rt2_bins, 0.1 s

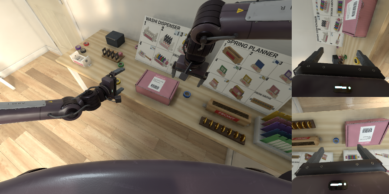R 505 -185 220, 19 -10 -98, 47 88 0, 110. L 556 127 159, 83 -45 -34, -30 15 -94, 110. Base. Head 0 56. Camera 127 0 639, 56 0 -83, 0 -100 0

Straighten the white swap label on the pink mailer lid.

0 128 128 128 128 128 128 0 128 129 128 128 128 128 0 128 128 128 128 128
